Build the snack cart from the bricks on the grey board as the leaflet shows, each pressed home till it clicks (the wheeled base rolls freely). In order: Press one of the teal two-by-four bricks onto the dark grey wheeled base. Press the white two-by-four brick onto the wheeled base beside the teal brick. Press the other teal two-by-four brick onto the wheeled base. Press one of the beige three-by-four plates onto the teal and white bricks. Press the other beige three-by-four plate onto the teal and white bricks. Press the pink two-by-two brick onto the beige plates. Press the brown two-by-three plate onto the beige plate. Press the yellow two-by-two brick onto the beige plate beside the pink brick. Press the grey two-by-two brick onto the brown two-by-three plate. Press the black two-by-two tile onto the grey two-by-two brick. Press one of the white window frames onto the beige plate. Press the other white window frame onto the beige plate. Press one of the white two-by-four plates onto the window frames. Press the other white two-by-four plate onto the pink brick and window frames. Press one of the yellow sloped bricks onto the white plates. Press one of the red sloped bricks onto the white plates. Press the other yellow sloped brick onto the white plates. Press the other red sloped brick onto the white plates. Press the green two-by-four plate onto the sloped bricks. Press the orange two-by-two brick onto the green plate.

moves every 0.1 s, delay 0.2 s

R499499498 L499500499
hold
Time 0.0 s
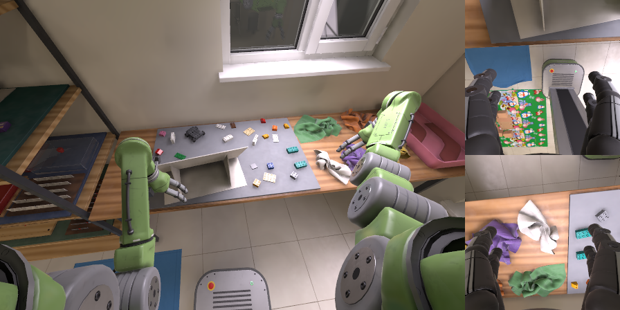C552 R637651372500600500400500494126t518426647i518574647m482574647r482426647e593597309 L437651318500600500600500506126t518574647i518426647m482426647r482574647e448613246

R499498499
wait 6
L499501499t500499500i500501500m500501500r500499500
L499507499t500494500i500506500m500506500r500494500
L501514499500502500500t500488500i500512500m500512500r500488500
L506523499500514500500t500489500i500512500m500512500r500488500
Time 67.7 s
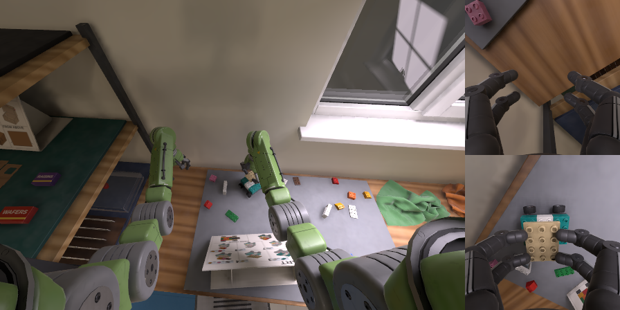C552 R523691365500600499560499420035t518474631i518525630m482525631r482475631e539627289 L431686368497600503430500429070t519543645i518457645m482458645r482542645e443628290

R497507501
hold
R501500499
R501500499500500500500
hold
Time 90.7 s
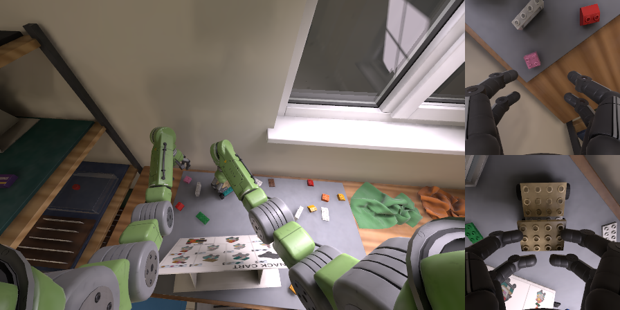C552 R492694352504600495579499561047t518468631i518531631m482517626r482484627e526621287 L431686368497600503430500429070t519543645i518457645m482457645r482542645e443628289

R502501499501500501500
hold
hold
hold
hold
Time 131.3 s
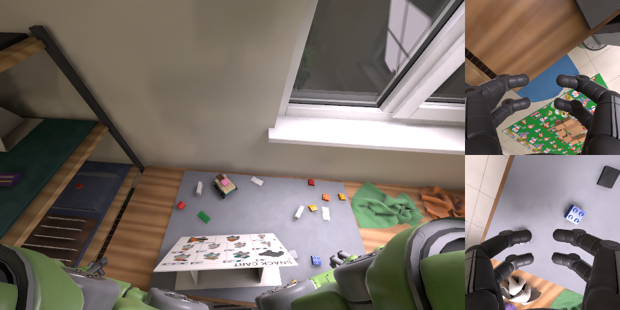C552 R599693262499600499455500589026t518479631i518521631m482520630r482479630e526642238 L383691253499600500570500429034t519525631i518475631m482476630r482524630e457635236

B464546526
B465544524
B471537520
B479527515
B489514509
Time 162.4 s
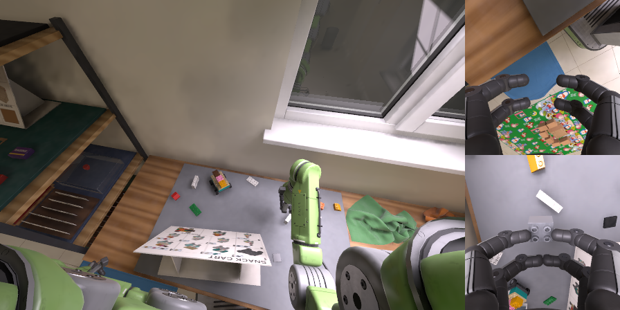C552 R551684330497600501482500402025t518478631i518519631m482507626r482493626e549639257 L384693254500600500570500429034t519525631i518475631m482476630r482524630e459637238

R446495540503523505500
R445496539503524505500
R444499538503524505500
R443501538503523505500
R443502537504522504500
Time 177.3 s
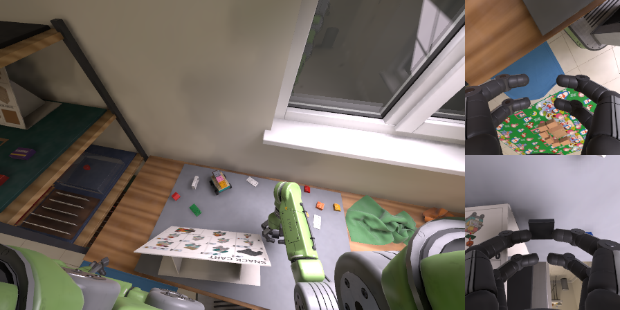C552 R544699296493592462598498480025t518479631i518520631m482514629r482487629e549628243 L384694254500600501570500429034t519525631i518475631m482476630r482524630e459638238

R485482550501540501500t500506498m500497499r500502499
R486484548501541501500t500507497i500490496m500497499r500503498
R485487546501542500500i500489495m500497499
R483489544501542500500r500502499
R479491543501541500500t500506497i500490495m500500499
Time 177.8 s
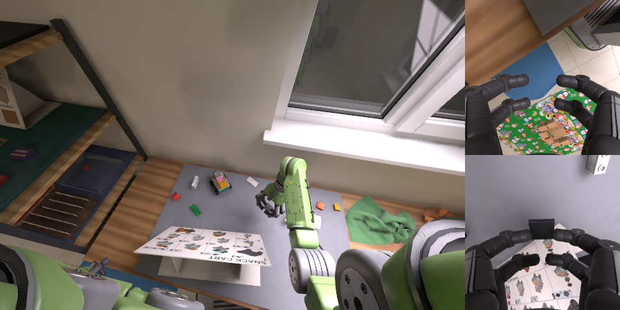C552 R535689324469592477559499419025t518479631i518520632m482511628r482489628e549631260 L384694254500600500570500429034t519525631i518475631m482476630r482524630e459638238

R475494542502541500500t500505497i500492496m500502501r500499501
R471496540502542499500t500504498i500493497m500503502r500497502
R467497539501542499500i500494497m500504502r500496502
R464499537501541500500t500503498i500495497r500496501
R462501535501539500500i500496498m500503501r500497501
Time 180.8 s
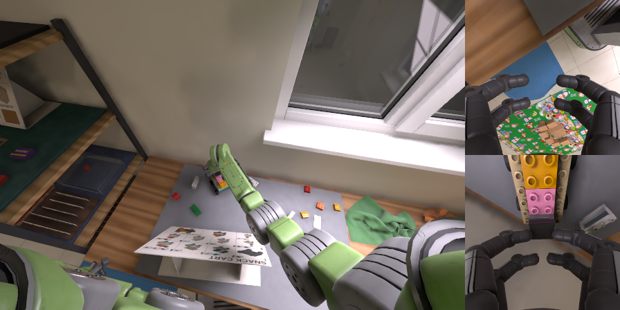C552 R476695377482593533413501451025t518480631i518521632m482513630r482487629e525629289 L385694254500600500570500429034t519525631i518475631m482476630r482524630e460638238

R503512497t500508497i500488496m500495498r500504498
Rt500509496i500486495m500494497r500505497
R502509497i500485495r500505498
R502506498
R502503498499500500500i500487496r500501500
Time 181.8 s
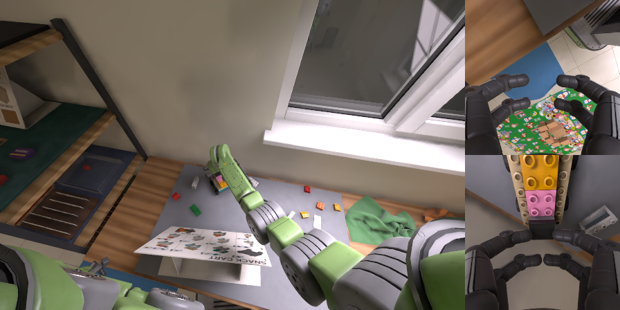C552 R476695377482593533413501451025t518480631i518521631m482509628r482490628e525630289 L385694254500600500570500429034t519525631i518475631m482476630r482524630e460638238

Ri500494498m500503501r500498501
Rt500503499r500498501
Ri500495499
Rt500504498i500493498m500499500r500500501
Rt500506498i500491497m500497499r500503499
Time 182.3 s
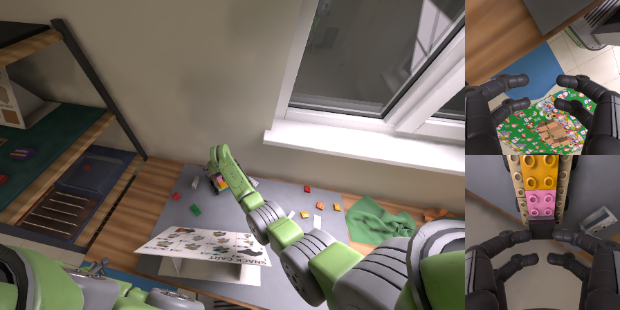C552 R476695377482593533413501451025t518479631i518521631m482514629r482486629e525630289 L385694254500600500570500429034t519525631i518475631m482476630r482524630e460638238

Rt500507497i500489496m500496498r500504498
Rt500505498i500493498m500498499r500502499
Rt500501499i500498499m500501500r500499500
Rt500499500i500501500m500504501r500496501
Rt500498500i500502500m500504501r500495501
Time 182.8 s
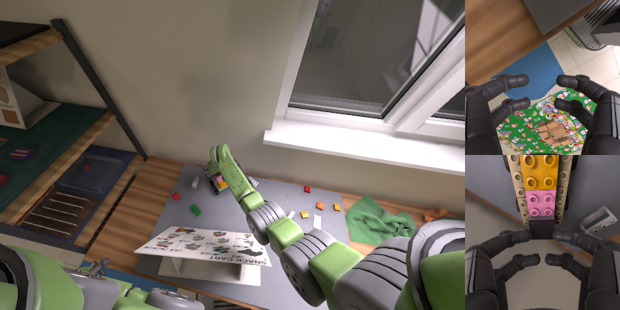C552 R476695377482593533413501451025t518480632i518521632m482511628r482489629e525630289 L385694254500600500570500429034t519525631i518475631m482476630r482524630e460638238

Rt500497500i500503500m500504501r500495501
Rt500497500i500503500m500504501r500496501
Rt500495500i500507500m500509501r500491501
Rt500497500i500505500m500509501
Ri500501500
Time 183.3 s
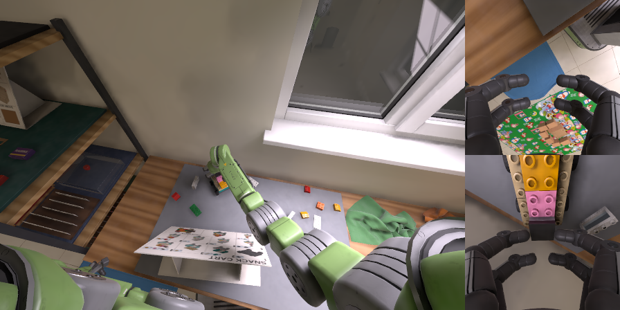C552 R477696377482593533413501451031t518476631i518524631m482516629r482483630e525630289 L385694254500600500570500429034t519525631i518475631m482476630r482524630e460638238

Rt500501499i500498499r500497500
hold
Rm500501500
hold
R501498499
R501497499
R501494500
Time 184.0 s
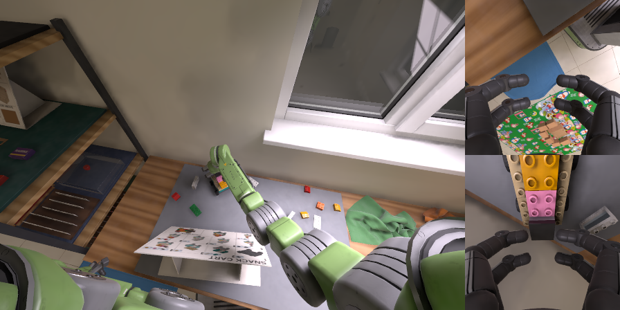C552 R477695377482593533413501451034t518475630i518525630m482525630r482475631e525630289 L385694254500600500570500429034t519525631i518475631m482476630r482524630e460638238

R501490500499500500500
R501487500
R504486497500501500500
R514489490499503499500
R527490483498509499500
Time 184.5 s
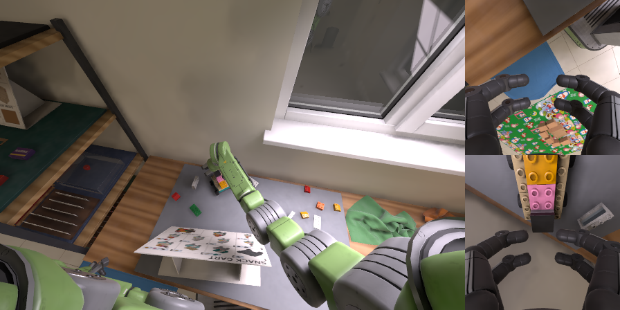C552 R477691377482593532413501451034t518475630i518525630m482525630r482475631e525629289 L385694254500600500570500429034t519525631i518475631m482476630r482524630e460638238

R540489475495519498500
R549487469491529498500
R552488468489536498500
R552491469488539499500
R552493469487541500500
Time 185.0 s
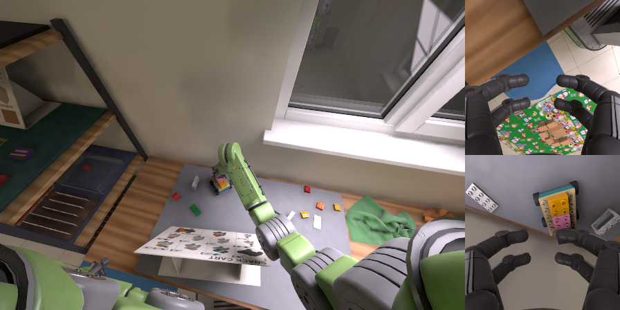C552 R495685366494596527402500481034t518475630i518525630m482525630r482475631e531634281 L384694254500600500570500429034t519525631i518475631m482476630r482524630e460638238

R552495469487541502500
R554498468488540503500
R556501466489536504500
R557506465492527504500
R557511466495518503500
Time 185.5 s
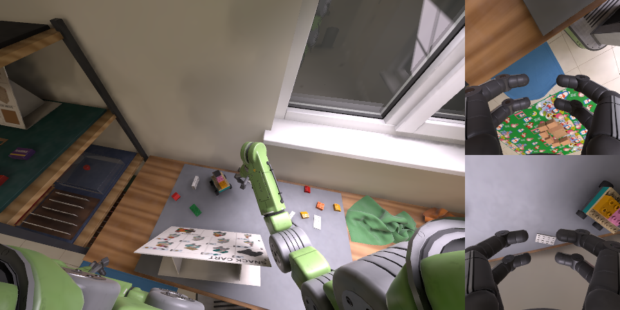C552 R523683349503600507413499550034t518475630i518525630m482525630r482475631e540636273 L385694254500600500570500429034t519525631i518475631m482476630r482524630e460638238

R555518466497509501500
R553524467
R550530468
R546532471
R539530475
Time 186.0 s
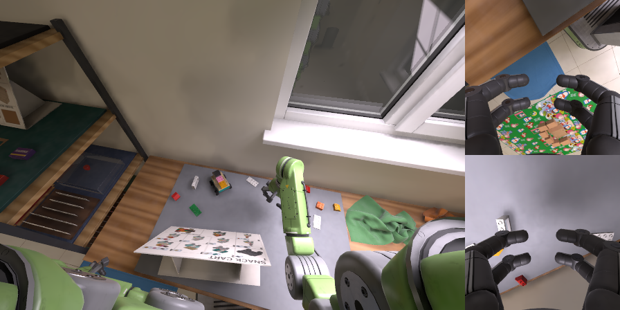C552 R551691332499600500427499568034t518475630i518525630m482525630r482475631e549640258 L384694254500600500570500429034t519525631i518475631m482476630r482524630e459638238

R531524480
R521516487
R512510492
hold
R501501498
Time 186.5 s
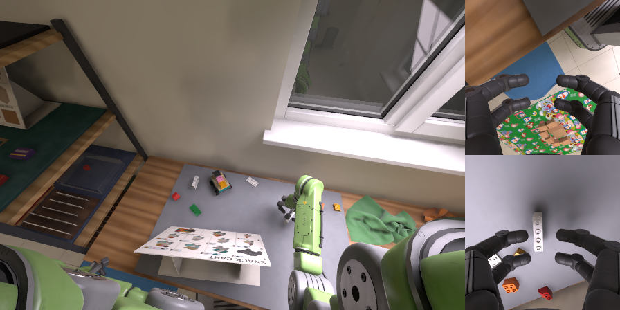C552 R568704322499600500426500568034t518475630i518525630m482525630r482475631e549643247 L384694254500600500570500429034t519525631i518475631m482476630r482524630e459638238

hold
hold
R500502499t500504500i500496500m500496500r500504500
R499506498500501500500t500505500i500495500m500495500r500505500
R499508498i500495500r500505500
R499508498501501499500t500503500i500495500m500495500r500505500
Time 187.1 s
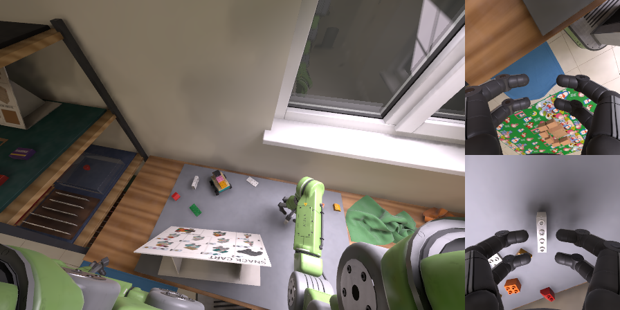C552 R568705321500600500426500568033t518476630i518525630m482524630r482476631e549643247 L384694254500600500570500429034t519525631i518475631m482476630r482524630e459638238

R500508499i500496500
R500508499t500502500
R501506499t500498500i500499500m500499500
R501504500t500501499i500496498m500496498r500504498
Rt500501500i500499500m500499500r500501500
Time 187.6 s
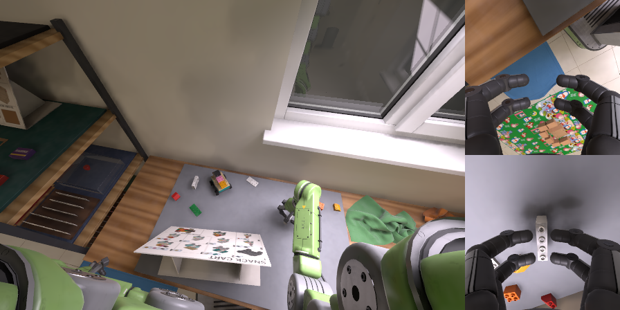C552 R568709321501600500427500569021t518481630i518518630m482518630r482482631e549644246 L384694254500600500570500429034t519525631i518475631m482476630r482524630e459638238

Ri500497499m500498499r500503499
Rt500505499i500494498m500494498r500506498
Rt500501501i500501501m500501501r500499501
Rt500502500i500499501m500499501r500501501
R500500499t500504501i500502502m500502502r500499502
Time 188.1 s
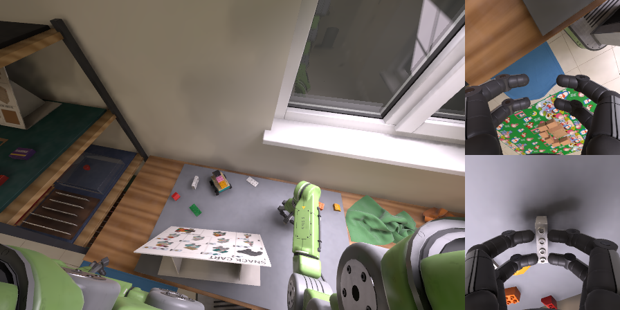C552 R568711321501600500427500569013t518484630i518513629m482514629r482487629e549644246 L384694254500600500570500429034t519525631i518475631m482476630r482524630e459638238

Rt500505500m500501501
Rt500505500r500499500
R500500499t500500499i500497499m500497499r500503499
Rt500501498i500493497m500493497r500506497
hold
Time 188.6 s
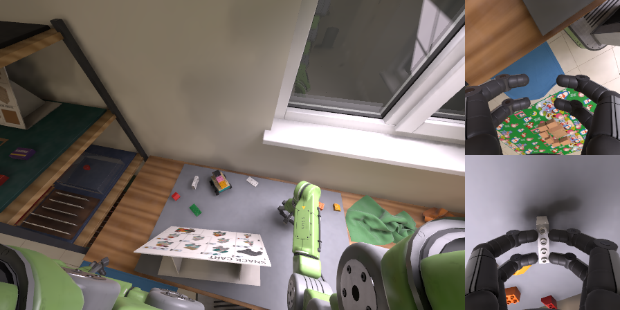C552 R568710321501600500427500569012t518488631i518515631m482516631r482486631e549644246 L384694254500600500570500429034t519525631i518475631m482476630r482524630e459638238

Rt500503498
Rt500503499m500496499
Ri500494497m500495498r500506497
Rt500504499r500507497
R500499499t500505498i500493496m500494497r500508496
R500497499
R500493500
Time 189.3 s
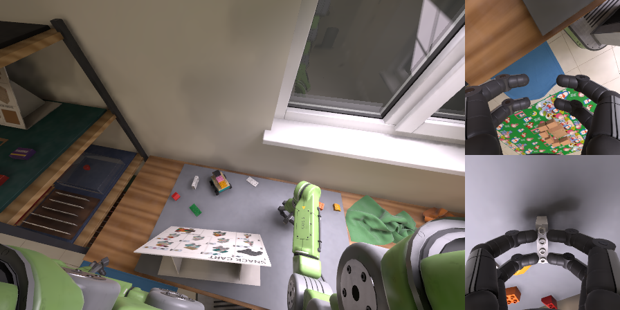C552 R568710321501600500427500569010t518487630i518513630m482513630r482487630e549644246 L384694254500600500570500429034t519525631i518475631m482476630r482524630e459638238

R500489500
R500487500
R500488499
R500492499
hold
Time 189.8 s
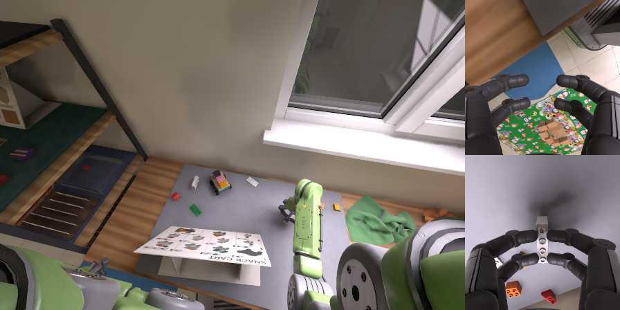C552 R568706321501600501427500569010t518487630i518513630m482513630r482487630e549644246 L384694254500600500570500429034t519525631i518475631m482476630r482524630e459638238

hold
hold
R498494503
R495486508
R490474516500496500500
R483465523500492500500
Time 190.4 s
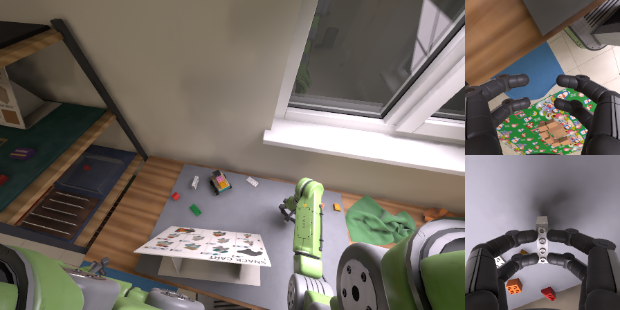C552 R567703322501600500427500569010t518487630i518513630m482513630r482487630e549643247 L384694254500600500570500429034t519525631i518475631m482476630r482524630e459638238

R473461529500486500500
R463464531499479501500
R454475530499474501500
R447486527500472500500
R442494523500470500500
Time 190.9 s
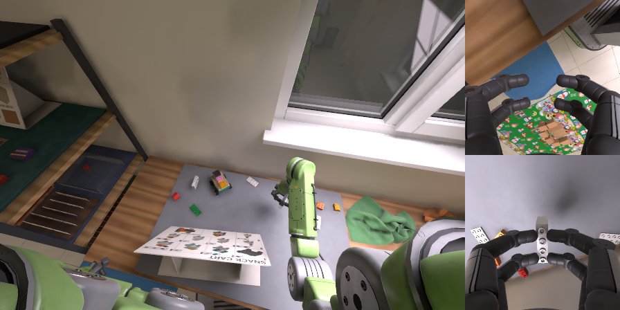C552 R556687334501600500415501553010t518487630i518513630m482513630r482487630e549639258 L384694254500600500570500429034t519525631i518475631m482476630r482524630e459638238

R440498520500469501500
R439500517501468501500
R438500516501468501500
R438501515500470501500
R438502516500472501500
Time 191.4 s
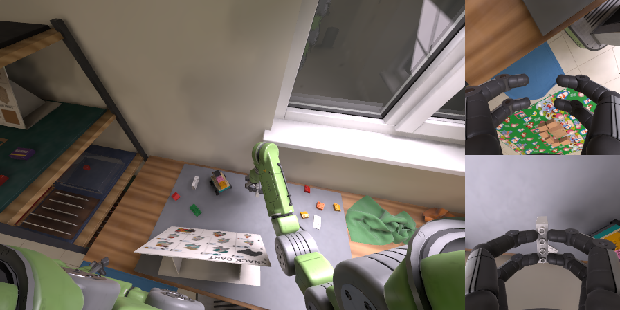C552 R526683346501600500400501501010t518487630i518513630m482513630r482487630e542635272 L384694254500600500570500429034t519525631i518475631m482476630r482524630e459638238

R440503517501475501500
R442504518501479501500
R449505516501488501500
R459505513501495502500
R473503509
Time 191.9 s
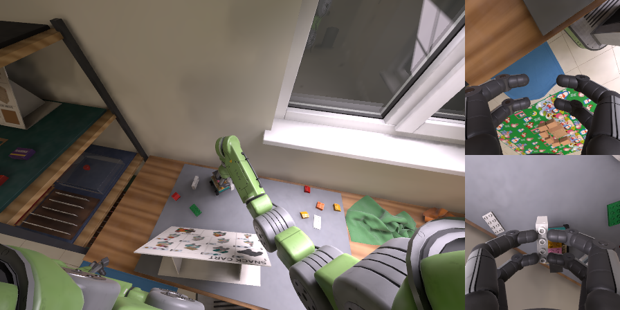C552 R493685355502600500411501454010t518487630i518513630m482513630r482487630e528628286 L384694254500600500570500429034t519525631i518475631m482476630r482524630e460638238

R485502506
R495501503t500505497i500492496r500509495
hold
hold
R501500499
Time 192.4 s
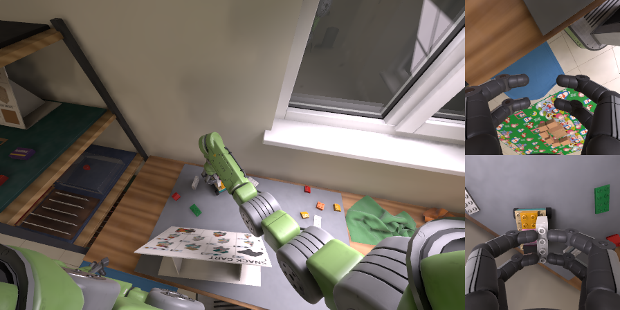C552 R480686359500600500413501450010t518487630i518513630m482513630r482487630e520623293 L385694254500600500570500429034t519525631i518475631m482476630r482524630e460638238

hold
R501500498
hold
R502501498
R502503498
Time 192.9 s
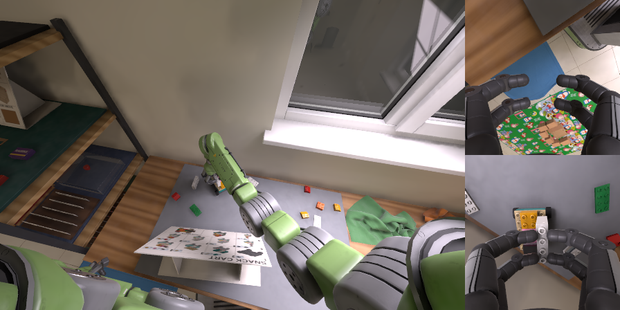C552 R480687359500600501413500450010t518487630i518513630m482513630r482487630e520623293 L385694254500600500570500429034t519525631i518475631m482476630r482524630e460638238

R501508498
R501512499
R501514499
R501514499
R501509499
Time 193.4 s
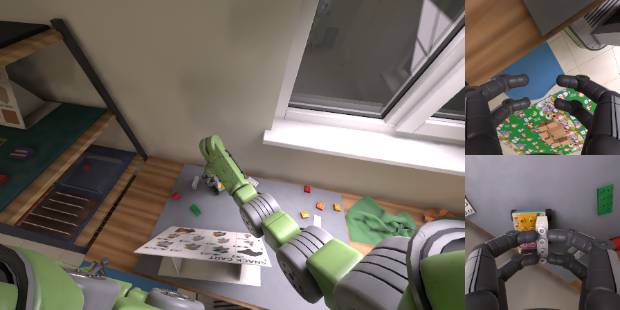C552 R480691359500600501413500450010t518487630i518513630m482513630r482487630e520624293 L385694254500600500570500429034t519525631i518475631m482476630r482524630e460638238

hold
R501499499
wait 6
R502499499
R503500500
hold
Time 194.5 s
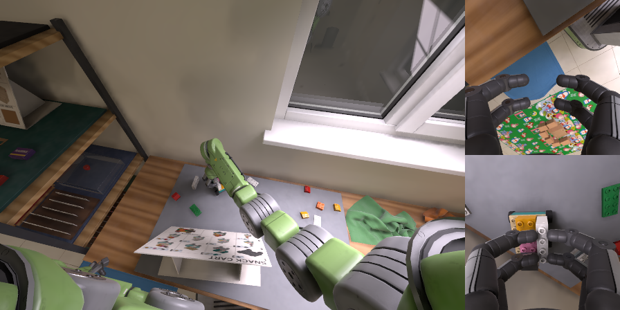C552 R480694359500600501413500450010t518487630i518513630m482513630r482487630e520625293 L385694254500600500570500429034t519525631i518475631m482476630r482524630e460638238

R502500500
R502501500
R501502499
R501502499
R501502499
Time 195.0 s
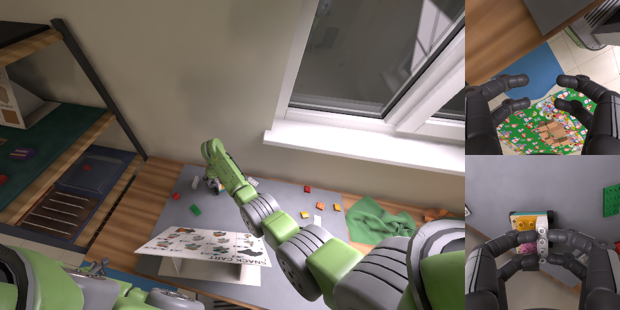C552 R480694359500600501413500450010t518487630i518513630m482513630r482487630e520625293 L385694254500600500570500429034t519525631i518475631m482476630r482524630e460638238

R502505498
R502508497i500491495m500494498
R503511497
R503512497
R503511497499500499500
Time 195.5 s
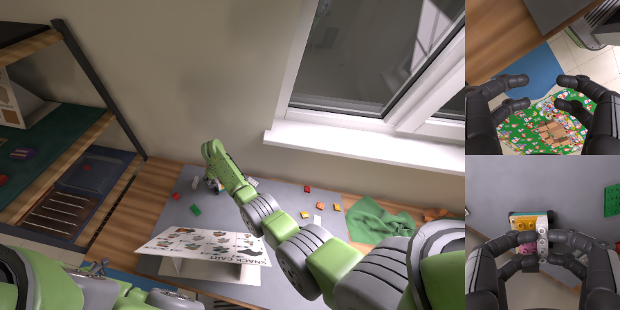C552 R480696359500600501413500450010t518487630i518513630m482514630r482487630e520625293 L385694254500600501570500429034t519525631i518475631m482476630r482524630e460638238

Ri500492496m500492496r500508496
R503508497
R503505497
R503502498
R502500499
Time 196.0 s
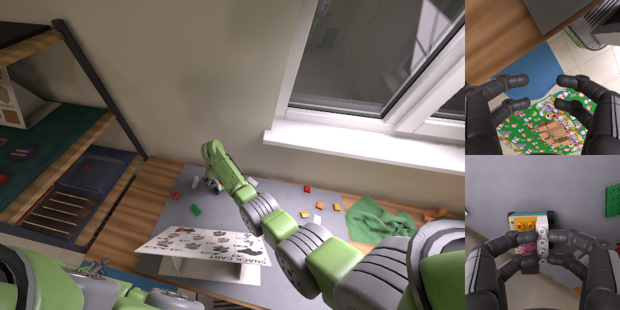C552 R480696360500600501413501450011t518487629i518514629m482514629r482487629e520625294 L384694254500600501570500429034t519525631i518475631m482476630r482524630e460638239

R502499499
hold
hold
hold
hold
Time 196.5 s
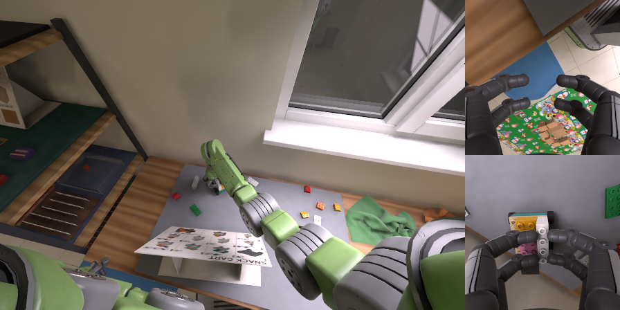C552 R480696359501600500413501450010t518487630i518514630m482514630r482488630e520625293 L385694254500600500570500428034t519525631i518475631m482476630r482524630e460638238

hold
hold
Rt500502499i500495499m500496499r500504499 L502495507t500495500i500505500m500505500r500495500
Rt500499500i500499500m500499500r500501500 L504490516
Ri500501500m500501500r500499500 L507482530500503500500i500505500
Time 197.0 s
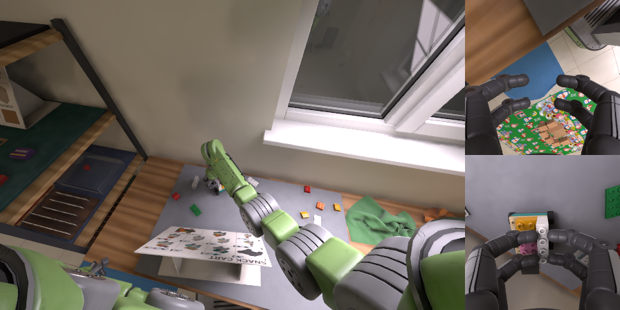C552 R480696359501600501413501450010t518487630i518514630m482514630r482488630e520625293 L385694254500600500570500429034t519525631i518475631m482476630r482524630e460638238

R502498499t500498500i500502500m500502500r500498500 L510475543500507500500t500497500i500505500m500504500r500496500
R501495500t500497500i500503500m500503500r500497500 L510470553500516500500
R500491500i500502500m500502500r500497500 L511468558501526500500t500498500
R500488500m500501500 L510468561501533499500t500501499i500502499m500502499r500498499
R503486498r500498500 L509470562501537499500t500498499i500506498m500506498r500494498
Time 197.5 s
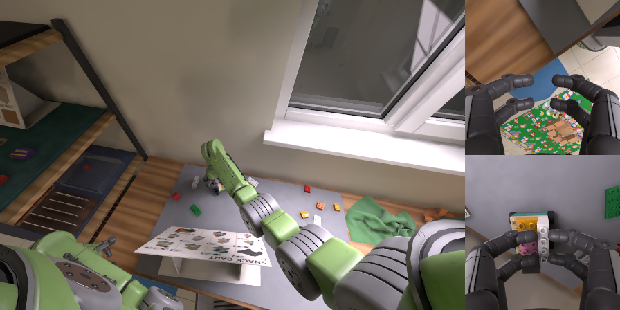C552 R480695359501600500413501450014t518486630i518515630m482516630r482486630e520625293 L388684272500600500561500421021t519519631i518482631m482482630r482518630e455635237

R512485495t500499501m500500501 L508473563501540499500t500501500i500501500m500501500r500499500
R524485490500501500500 L509476564501542499500t500497499i500504499m500504499r500496499
R538481485500505500500 L514480563501543500500t500499500i500497501m500497501r500502501
R549477482499510500500 L519485562501544500500t500499501m500498501r500502501
R556478479499514500500 L524491560501544500500
